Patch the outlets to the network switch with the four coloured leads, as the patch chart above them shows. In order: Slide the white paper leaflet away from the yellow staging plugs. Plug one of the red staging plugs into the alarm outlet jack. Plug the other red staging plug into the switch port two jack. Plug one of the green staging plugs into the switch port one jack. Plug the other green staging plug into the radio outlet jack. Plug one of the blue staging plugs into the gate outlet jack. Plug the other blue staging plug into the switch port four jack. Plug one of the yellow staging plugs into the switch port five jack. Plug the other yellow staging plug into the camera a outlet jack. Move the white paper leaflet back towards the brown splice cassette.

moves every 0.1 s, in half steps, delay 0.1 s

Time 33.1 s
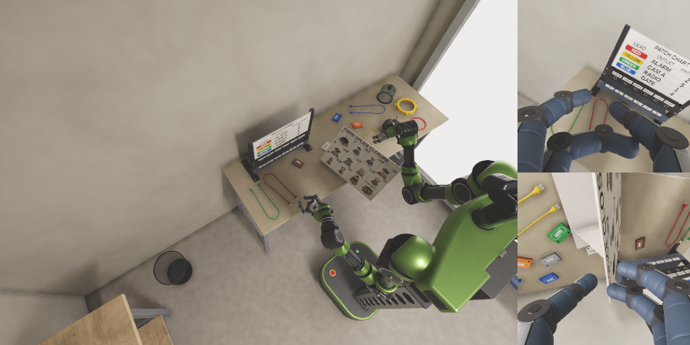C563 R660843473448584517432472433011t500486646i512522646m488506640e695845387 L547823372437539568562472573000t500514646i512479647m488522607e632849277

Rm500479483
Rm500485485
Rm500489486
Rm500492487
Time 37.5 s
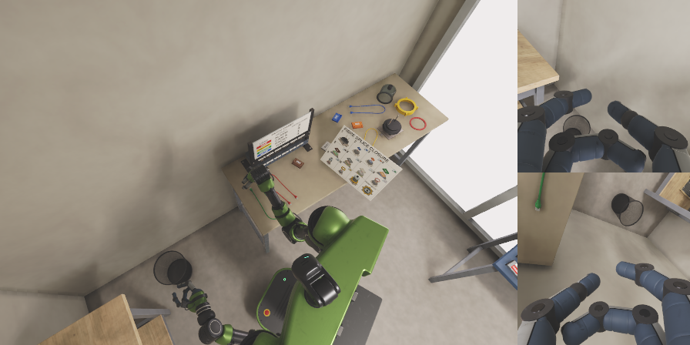C563 R468843407446584497462472412000t500487646i512521646m488478597e536845340 L401823271417539539530472591000t500513645i512479647m488521597e518848215

B515512507
B507504503
B508502503
B518505505
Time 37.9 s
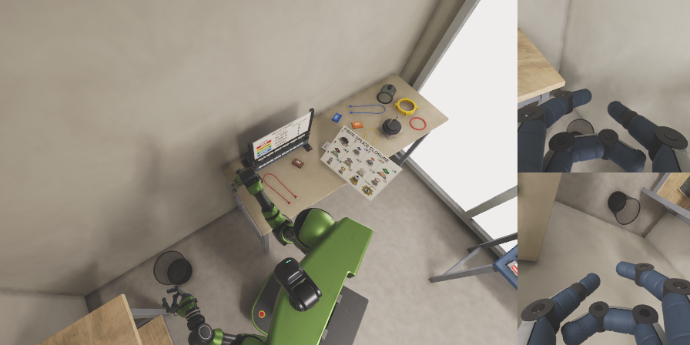C563 R457843404446584496463472411000t500487646i512521646m488478597e524845339 L393823267416539538528472592000t500513645i512479647m488521597e510848213

B531510509
B541513512
L474512499499500497500 B549516515
L483508498 B553517517
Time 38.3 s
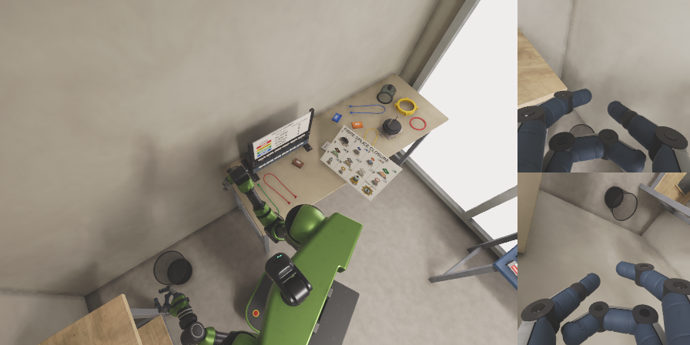C563 R441842405446584494466471410000t500487646i512521646m488478597e510845341 L381822266415538535526472593000t500513645i512479647m488521597e498849215

B554517517
B551516516
B546515514
B540513513
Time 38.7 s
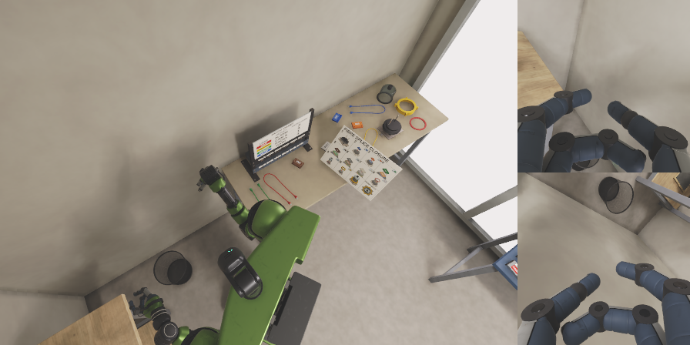C563 R407843406447584491471472409000t500487646i512521646m488478597e482845345 L355823264413539531521473594000t500513645i512479647m488521597e477849218

B532510510
B521507507
B510503503
hold
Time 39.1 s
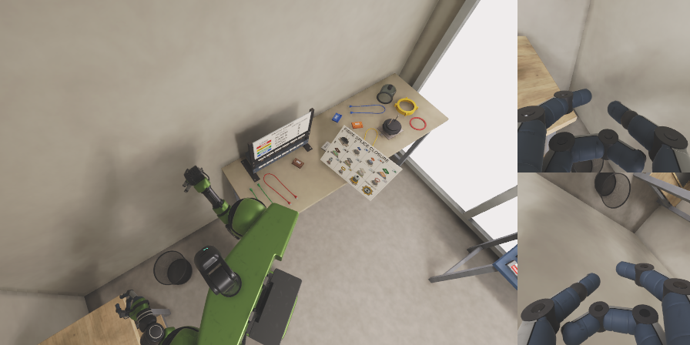C563 R391843405447584490473472408000t500487646i512521646m488478597e465845346 L342823261413539528518472594000t500513645i512479647m488521597e464848220

hold
hold
hold
hold
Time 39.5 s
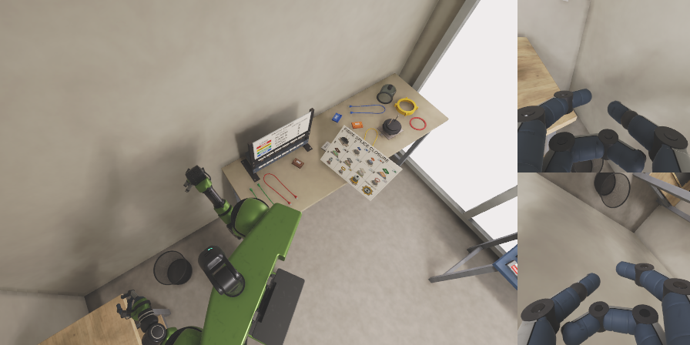C563 R393842405446584490473471408000t500487646i512521646m488478597e465845346 L344822261412539528518473594000t500513645i512479647m488521597e464848220

hold
hold
hold
hold
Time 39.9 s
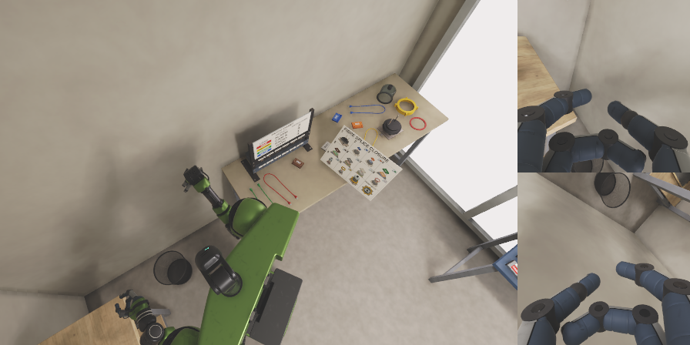C563 R391843405447584490473472408000t500487646i512521646m488478597e464845347 L342823262412539528518473594000t500513645i512479647m488521597e463849220

hold
hold
hold
R499506497e500508500 L501508498e498508499
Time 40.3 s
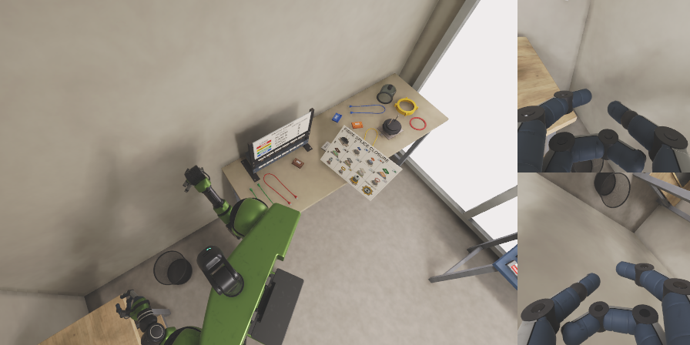C563 R392843405447584490473472408000t500487646i512521646m488478597e464845347 L343823262412539528518473594000t500513645i512479647m488521597e463849220

R501522498e500522500 L501522498e500524500
R504540497e501540498 L504540497e500538500
R504552497e501550498 L504552497e503548499
R503554499e501552498 L503556499e503552499
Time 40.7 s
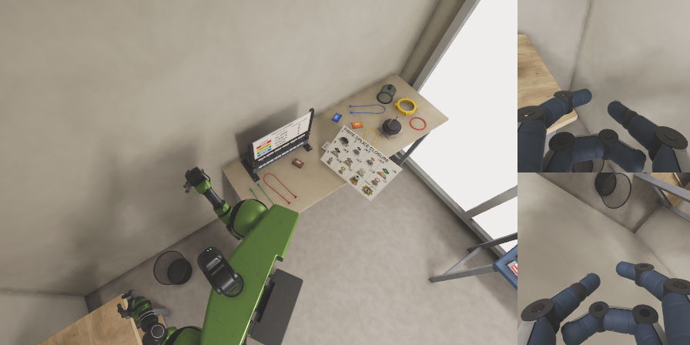C563 R392848405447584490473472408000t500487646i512521646m488478597e465848346 L343828262412539528518473594000t500513645i512479647m488521597e463852220

R501548498e499550502 L501548498e497552501
R501532498e496540505 L501534498e493544501
hold
R503502499
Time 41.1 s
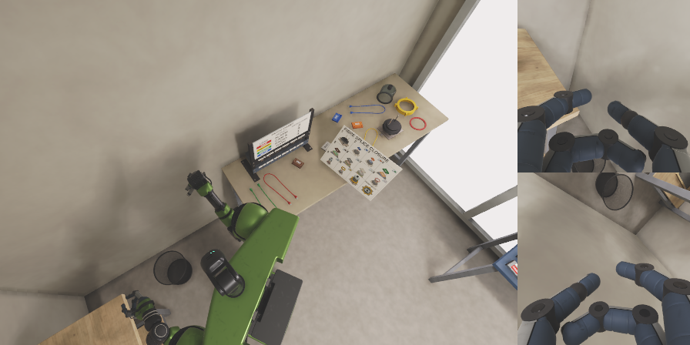C563 R392856405447584490473472408000t500487646i512521646m488478597e465857346 L343836262412539528518473594000t500513645i512479647m488521597e463861220

hold
hold
hold
R501500498
R505502498
